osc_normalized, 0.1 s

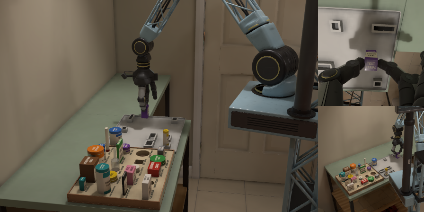R 637 -52 100, 0 0 -100, 24 -97 0, 25, tips 0 -25 175, 30 112 167, 0 23 178, -30 110 169. Camera -118 1474 717, 38 -86 -34, -91 -40 -1

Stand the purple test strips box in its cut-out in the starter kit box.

[-0.062, 0.152, 0.018, 0.001, -0.002, 0.005, 0.87, 0.000, 0.000, 0.000, 0.000, -0.014, 0.011, 0.000, 0.000, 0.000, 0.000, -0.017, 0.011]
